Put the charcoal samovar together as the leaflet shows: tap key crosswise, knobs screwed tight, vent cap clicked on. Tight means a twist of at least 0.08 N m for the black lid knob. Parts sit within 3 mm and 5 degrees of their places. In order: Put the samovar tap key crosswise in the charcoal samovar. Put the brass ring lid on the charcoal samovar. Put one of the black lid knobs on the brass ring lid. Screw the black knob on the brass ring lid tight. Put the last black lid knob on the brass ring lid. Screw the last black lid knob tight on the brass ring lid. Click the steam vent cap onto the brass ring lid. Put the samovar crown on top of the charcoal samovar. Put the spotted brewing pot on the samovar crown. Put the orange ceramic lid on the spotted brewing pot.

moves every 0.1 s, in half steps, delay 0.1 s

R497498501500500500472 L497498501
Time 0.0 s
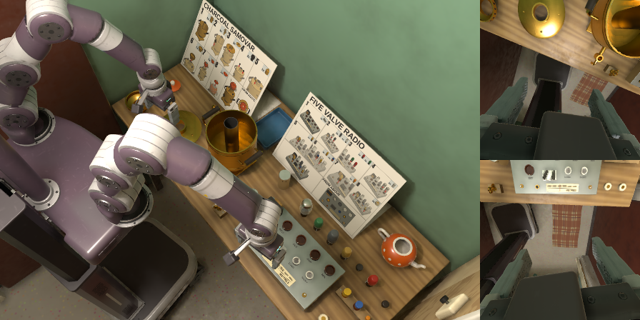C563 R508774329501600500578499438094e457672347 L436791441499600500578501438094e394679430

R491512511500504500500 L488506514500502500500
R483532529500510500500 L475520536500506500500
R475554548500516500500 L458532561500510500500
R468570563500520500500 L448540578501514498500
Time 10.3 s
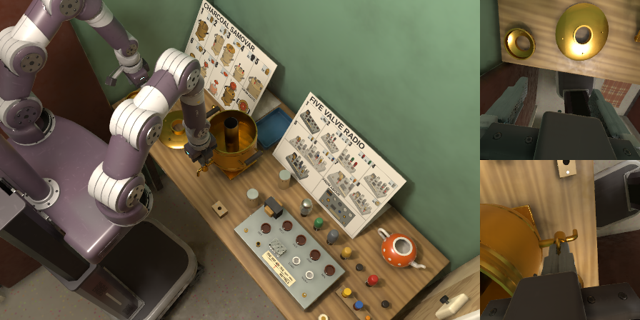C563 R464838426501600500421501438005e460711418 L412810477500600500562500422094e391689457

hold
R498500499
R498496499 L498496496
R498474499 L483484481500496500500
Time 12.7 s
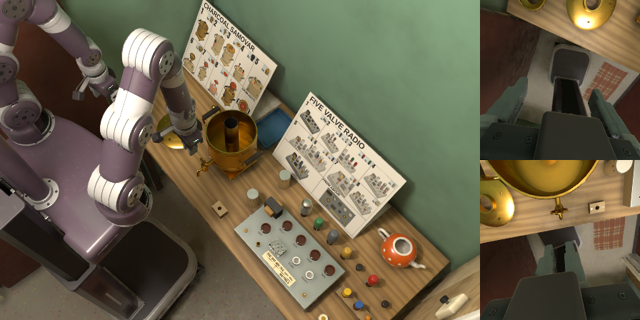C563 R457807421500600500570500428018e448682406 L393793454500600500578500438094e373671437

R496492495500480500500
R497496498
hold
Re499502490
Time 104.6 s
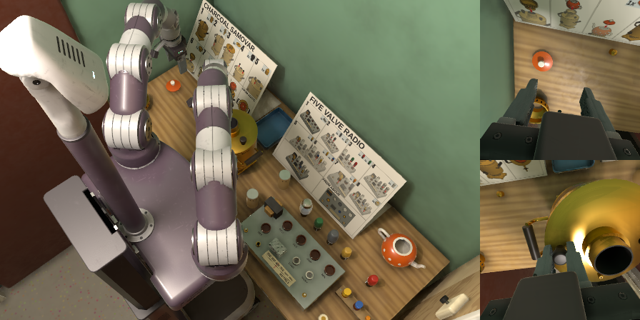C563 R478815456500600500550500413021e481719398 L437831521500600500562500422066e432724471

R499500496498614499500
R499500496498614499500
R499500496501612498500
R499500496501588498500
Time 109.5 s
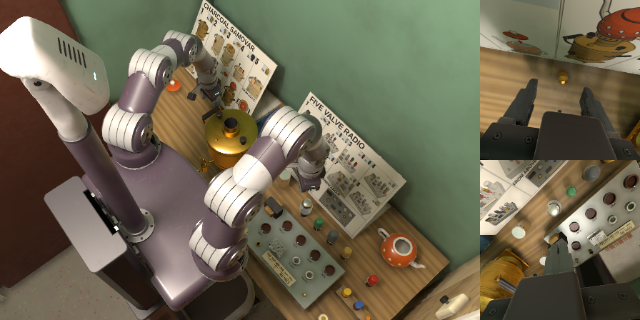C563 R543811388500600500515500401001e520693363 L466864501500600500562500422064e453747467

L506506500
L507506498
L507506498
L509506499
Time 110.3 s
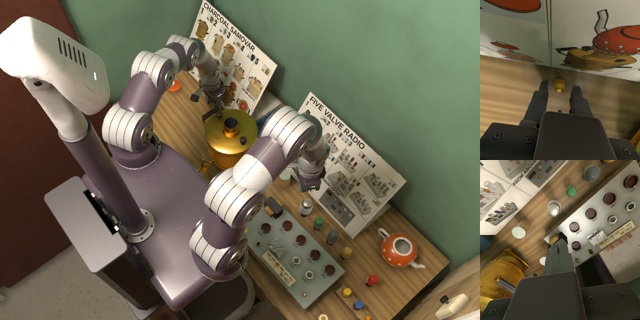C563 R543811388500600500515500401001e520693363 L468868502500600500562500422034e454752467

L499510496
L499508498
L499510498
L499510498
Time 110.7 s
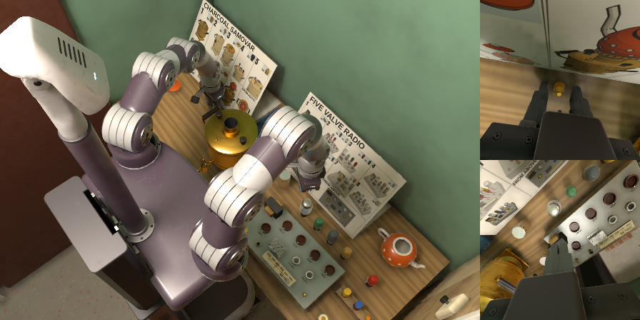C563 R543811388500600500515500401001e520693363 L468871502500600500562500422034e454755467

L501508498
hold
hold
hold
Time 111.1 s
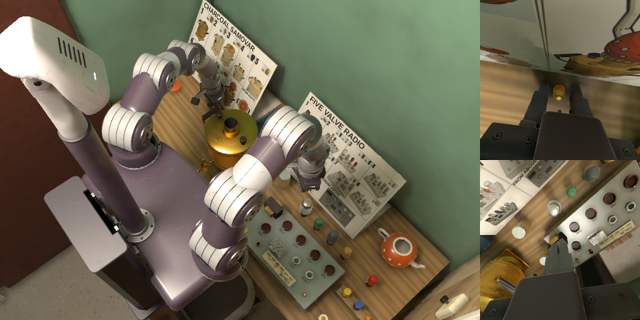C563 R543811388500600500515500401001e520693363 L468872502500600500562500422034e454756467

hold
L499498498500498500466
hold
L501496498500500500500
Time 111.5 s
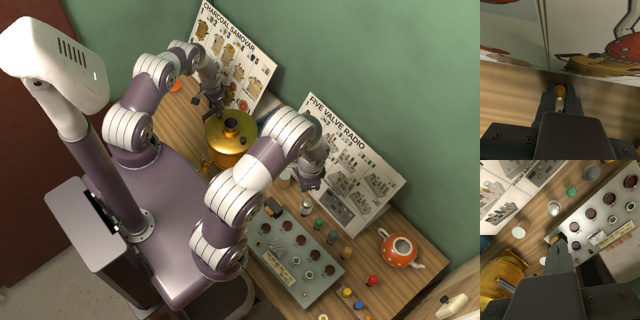C563 R543811388500600500515500401001e520693363 L468873501500600500563500422015e454756467

L501496498
L501486498
L499462498
L499432498
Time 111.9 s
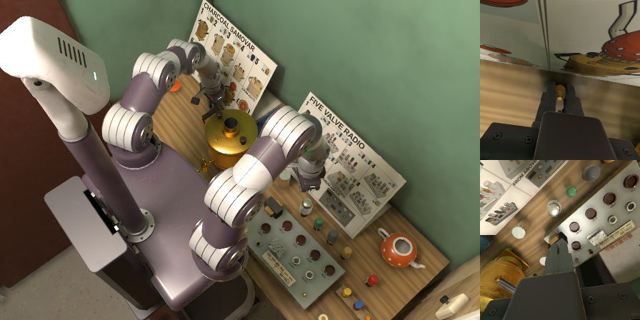C563 R543811388500600500515500401001e520693363 L469869502500600500562500422015e454753467

L499406496
L498392493
L496386486
L492388477
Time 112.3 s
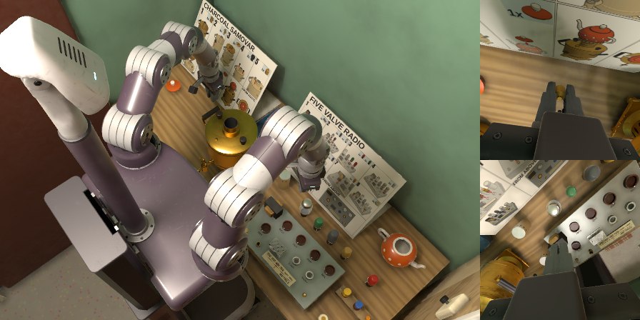C563 R543811388500600500515500401001e520693363 L468849501501600501563501422015e453732465

L492392464
L489398453
L485404441
L483410432
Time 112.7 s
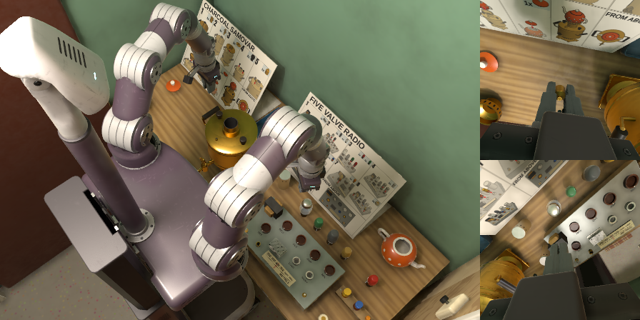C563 R543811388500600500515500401001e520693363 L466827492501600501562501422015e451711457

L480418423
L478426414
L477432409
L478436408
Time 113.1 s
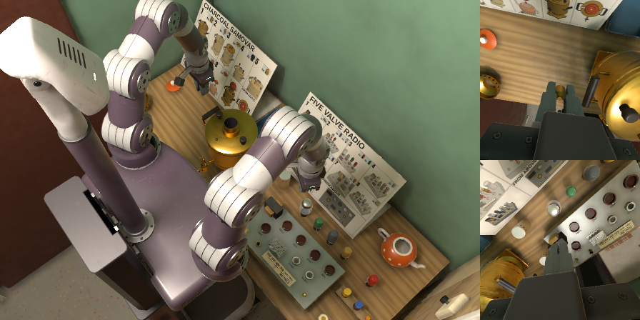C563 R543811388500600500515500401001e520693363 L462812476501600501563501422015e447693444

L481440404
L492446401
L512458399
L533474399
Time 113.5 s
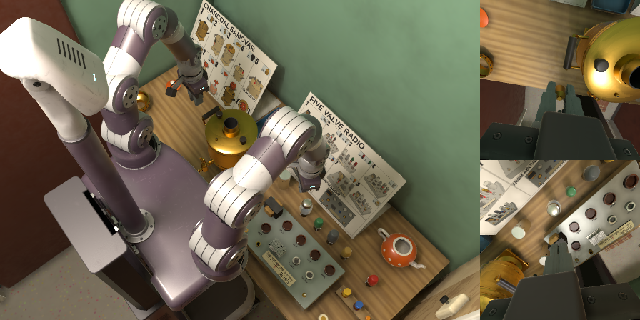C563 R543811388500600500515500401001e520693363 L461801456500600501563501422015e443682428

L554492404
L564510413
L563530425
L551542442497500497500
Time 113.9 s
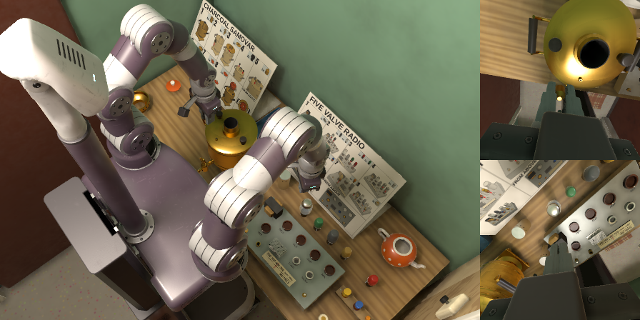C563 R543811388500600500515500401001e520693363 L473802439499600501563502422015e451682420

L527546466
L508536486
L499518496
L499504498
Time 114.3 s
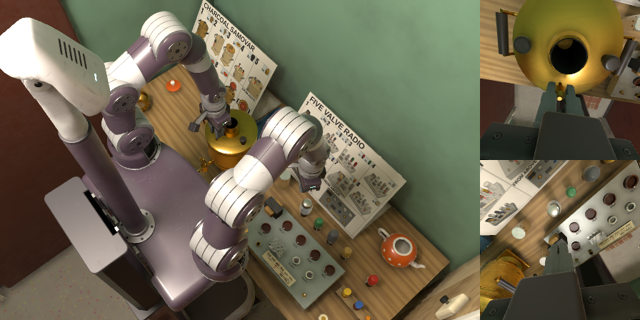C563 R543811388500600500515500401001e520693363 L477810435500600500563500422015e457687421

hold
hold
L499500498
L497504497
L495508496
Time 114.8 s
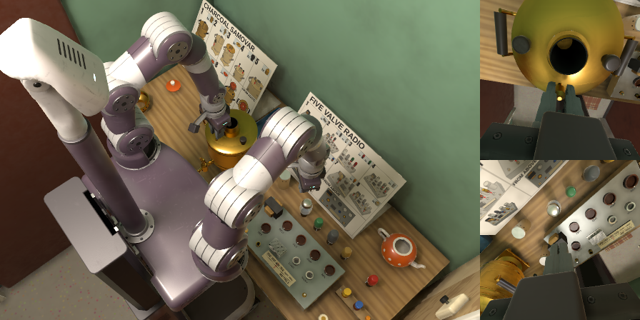C563 R543811388500600500515500401001e520693363 L477810435500600500563500422015e457687421

L495508494
L494508494
L494510494
L495510494
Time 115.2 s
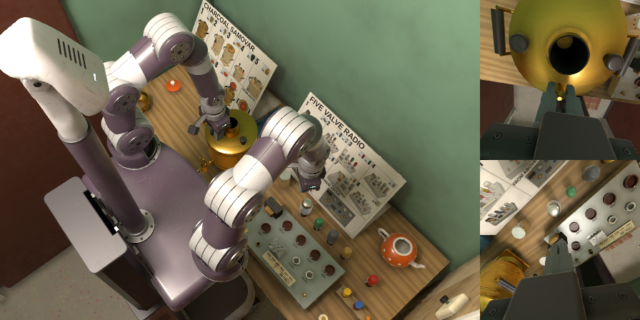C563 R543811388500600500515500401001e520693363 L476812434500600500563500422015e458689422

L497510497
L498510499
L498510499
L499510498
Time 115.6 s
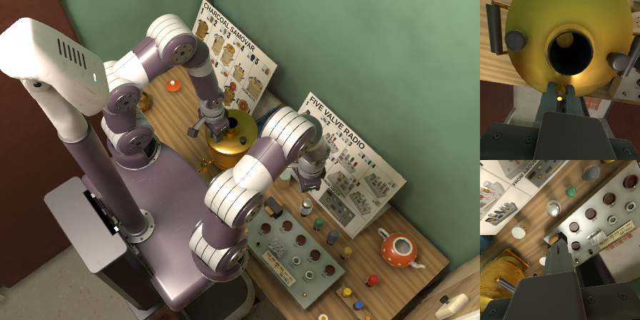C563 R543811388500600500515500401001e520693363 L476815434500600500563500422015e460690423

L499510498
L499510498
L498510499
hold
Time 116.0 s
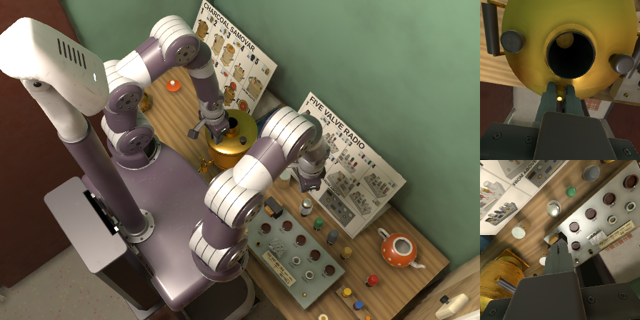C563 R543811388500600500515500401001e520693363 L475817433500600500563500422015e461692423

L498498499
hold
hold
L499498498
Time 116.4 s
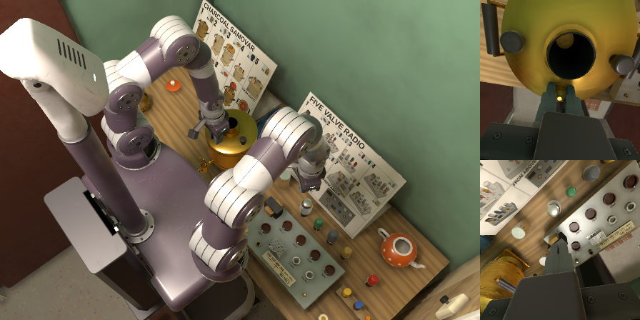C563 R543811388500600500515500401001e520693363 L476817434500600500563500422015e461692423

hold
hold
hold
L499496498
L499494498
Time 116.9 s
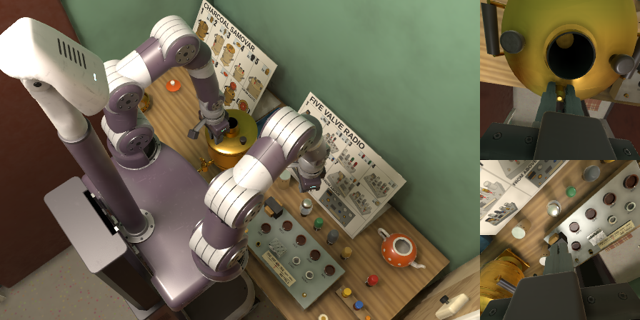C563 R543811388500600500515500401001e520693363 L476817433500600500563500422015e461692423

hold
hold
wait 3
L499498498500498500500
L499500498
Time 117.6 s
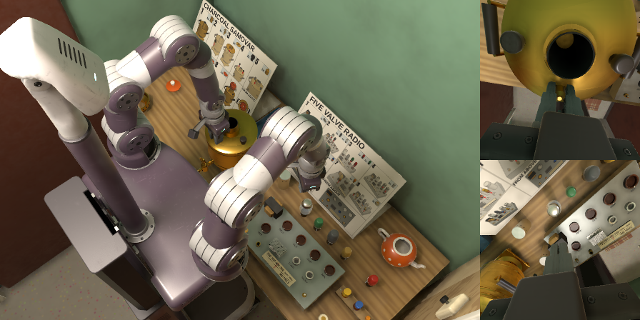C563 R543811388500600500515500401001e520693363 L476816433500600500563500422015e461691423

hold
L499500498500500500515
hold
L498498499
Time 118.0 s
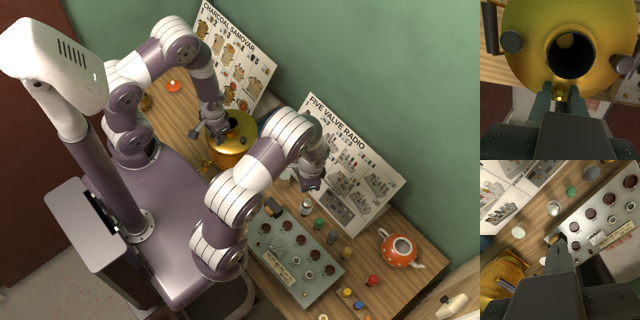C563 R543811388500600500515500401001e520693363 L476817433500600500563500423030e461692423

hold
L498494499
L499470498
L493448502500498500500
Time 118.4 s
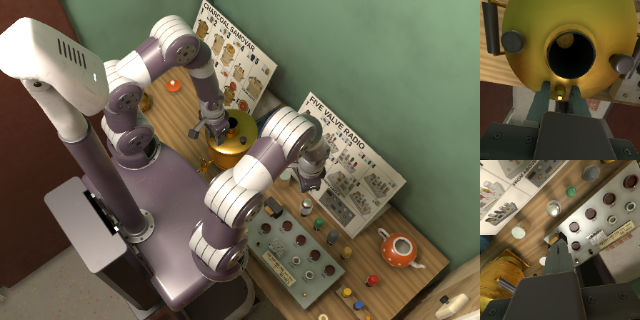C563 R543811388500600500515500401001e520693363 L476814433500600500563500423030e459690422

L469450520500490500500
L442466539500480500500
L420488555500472500500
L410506562499468502494
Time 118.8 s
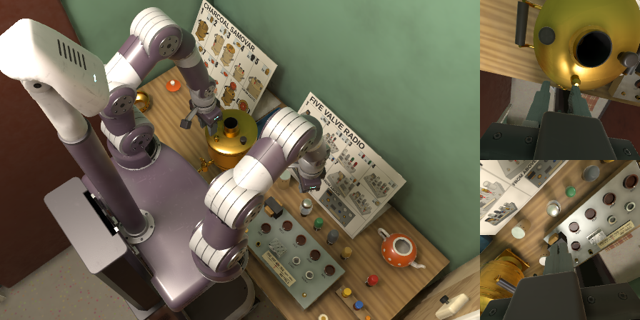C563 R543811388500600500515500401001e520693363 L466807440501600500572499431030e449684424

L407516564501468502500
L407516564501468502500
L406518561501468502500
L406522561501466502500
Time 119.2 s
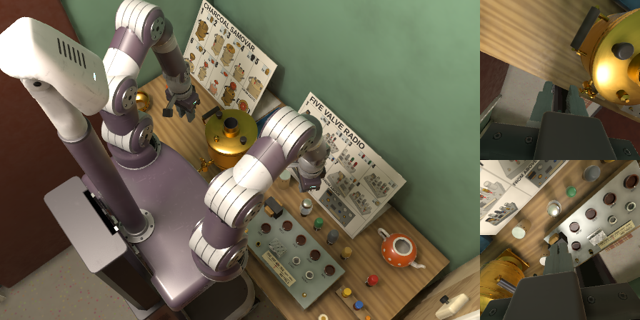C563 R543811388500600500515500401001e520693363 L447811454501600499586498449024e439687434

L409528560503466503500
L410532561503466503500
L411538559501468502500
L412544557501468502500
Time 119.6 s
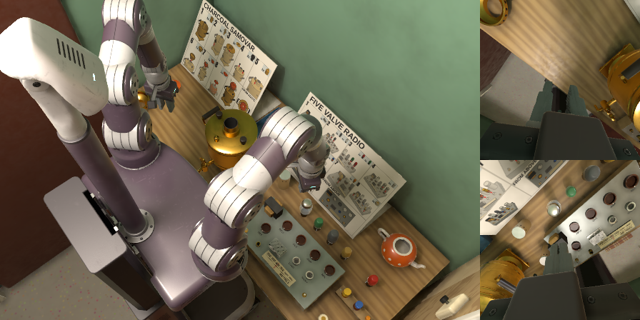C563 R543811388500600500515500401001e520693363 L430817467501600499596499471024e428694446

L414550555501466502500
L419554555501466502500
L421558553501468502500
L422560549501468502500
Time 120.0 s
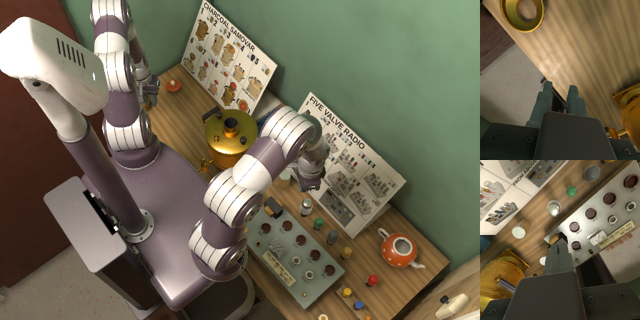C563 R543811388500600500515500401001e520693363 L413829479501600499600499494024e416706456

L424564550503468503500
L424564550503468503500
L427564549501468502500
L427564547501468502500
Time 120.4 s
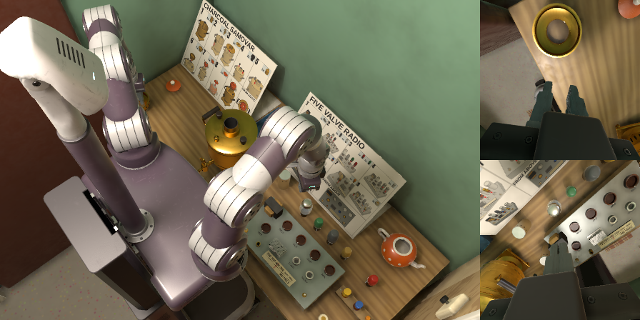C563 R543811388500600500515500401001e520693363 L398843489501600499598499517024e405721463

L430562545502468501500
L435558543504470501500
L448544534503478503500
L464530522501484502500
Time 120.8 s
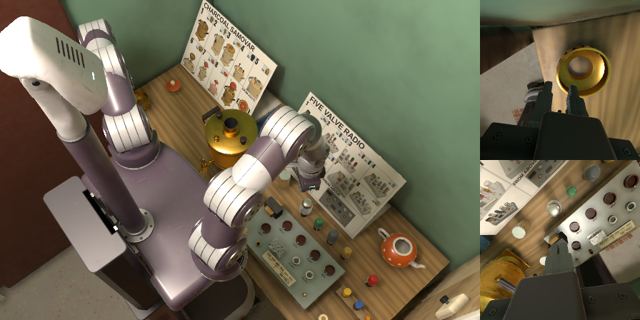C563 R543811388500600500515500401001e520693363 L385855498501600499593500537024e398737466

L480514511
hold
hold
hold
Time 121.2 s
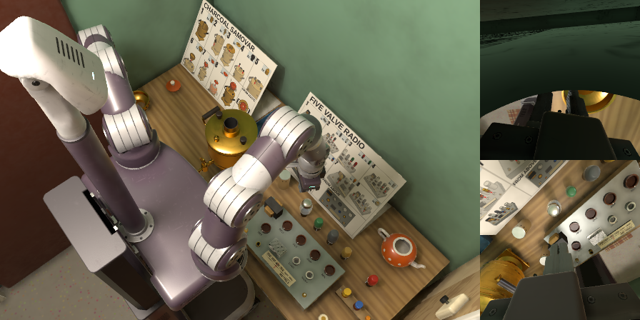C563 R543811388500600500515500401001e520693363 L382857500500600499592500540024e397740466

L501500498
L504504499
L507508498
L507508496
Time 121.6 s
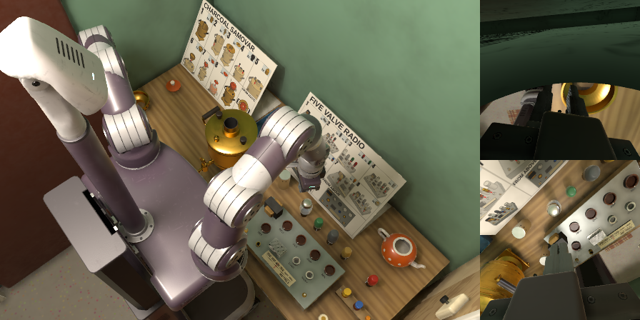C563 R543811388500600500515500401001e520693363 L383858500500600500592500540024e397741466

L507508496
L507506498502500501500
L504508499
L501508498
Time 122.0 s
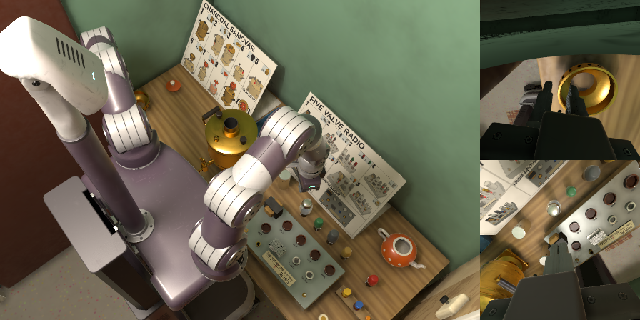C563 R543811388500600500515500401001e520693363 L384860500500600500592500540024e398742467

L499510498
L499510498
L501510498
L501508498
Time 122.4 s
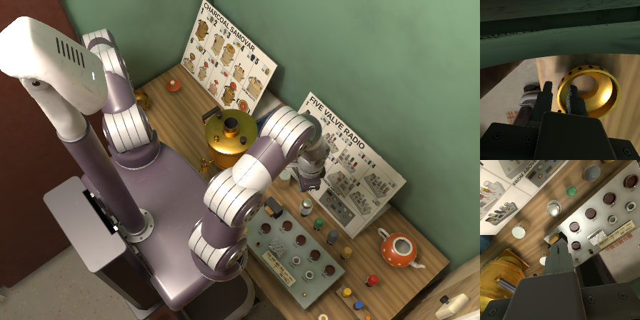C563 R543811388500600500515500401001e520693363 L384863500500600500592500540024e398745467

L501508496
L499508496
hold
hold
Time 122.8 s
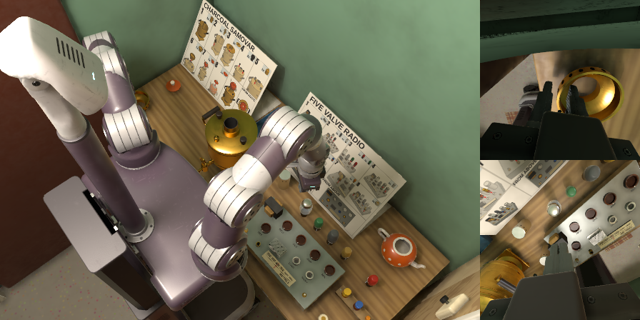C563 R543811388500600500515500401001e520693363 L384864500500600500592500540024e398747467

L501498498
hold
L501498498500500500476
hold
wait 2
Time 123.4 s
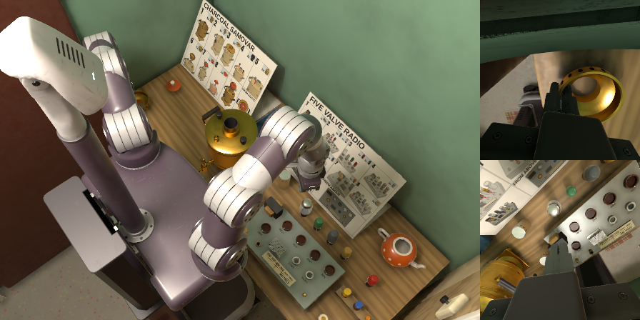C563 R543811388500600500515500401001e520693363 L385865500500600500592500540006e398747467

L501492496
L509470492500504500500
L521446487500510500500
L543426475500518500500
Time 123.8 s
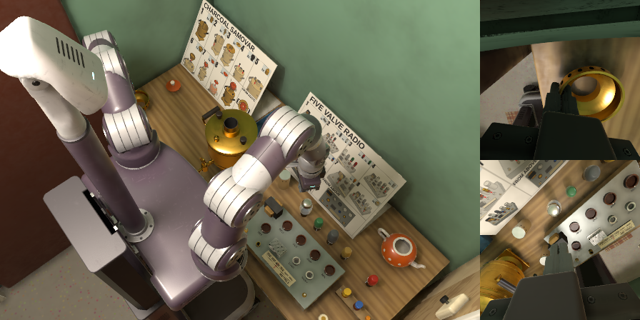C563 R543811388500600500515500401001e520693363 L386861499500600500592500538005e399741467

L561418464500526500500
L570416461499530498500
L570416461499530498500
L570418463498530499500
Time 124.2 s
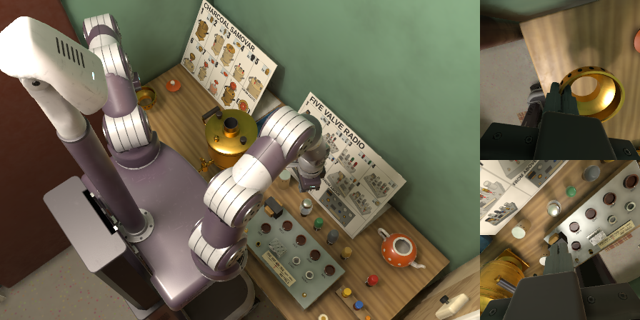C563 R543811388500600500515500401001e520693363 L398845493500600501598500521005e408721463

L570418463498530499500
L570418461499530498500
L571418459499530498500
L574418458498530499500
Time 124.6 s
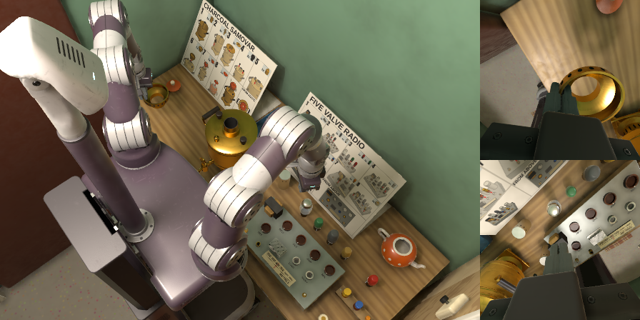C563 R543811388500600500515500401001e520693363 L412828485500600501600500499005e418704456

L574422458498530499500
L578426457499532498500
L580430456499532498500
L583434454499530498500
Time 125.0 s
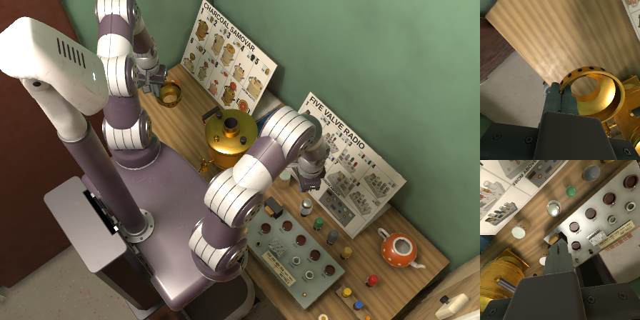C563 R543811388500600500515500401001e520693363 L428813477499600501597501477005e428691445

L585438453499530498500
L589444450499532498500
L591448448498532499500
L593452449498530499500
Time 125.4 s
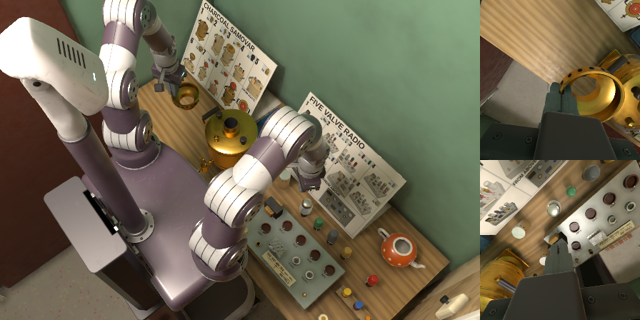C563 R543811388500600500515500401001e520693363 L446801468499600501590501456005e437682432

L593456449499530498500
L594458447497530497500
L594464447497530497500
L588478452499532498500
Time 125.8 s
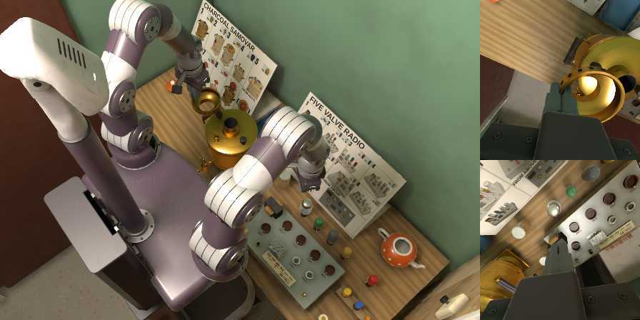C563 R543811388500600500515500401001e520693363 L465792458499600501579501438005e443678423

L576498456499534498500
L548518473499528498500
L521528487499518498500
L505520497
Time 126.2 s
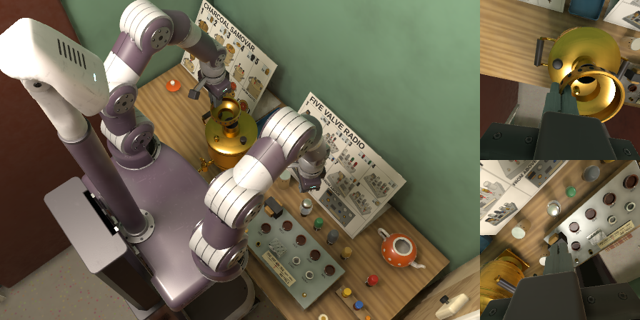C563 R543811388500600500515500401001e520693363 L478793451499600501564501423005e450680422

L499506498499502498500
hold
hold
L501498498
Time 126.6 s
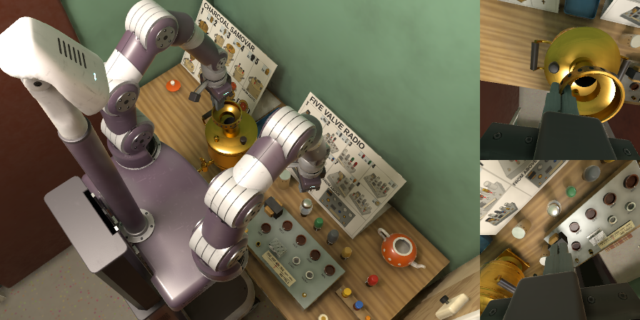C563 R543811388500600500515500401001e520693363 L478795451500600500563500422005e450680423

L504502499
L506504500
L508504500
L508504500
